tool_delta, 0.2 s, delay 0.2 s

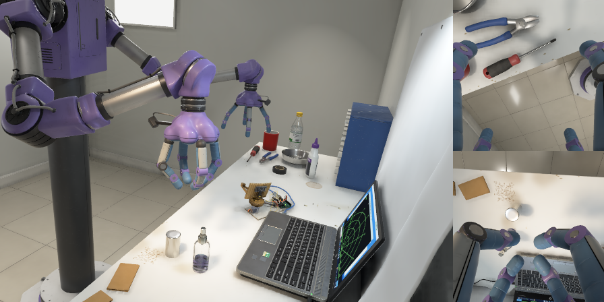R -59 339 731, 4 99 -11, 90 2 44, 37, tips 0 -32 175, 25 0 173, 0 25 173, -25 0 173. L 130 377 1495, 0 100 0, 1 0 -100, 195, tips 0 110 179, 110 0 179, 0 -110 179, -110 0 179. Camera 1270, 3 32 95, 100 -9 0

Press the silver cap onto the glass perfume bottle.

R486473511500506510525t500491504i516500506m500516506r484500506 L500500500500500500500
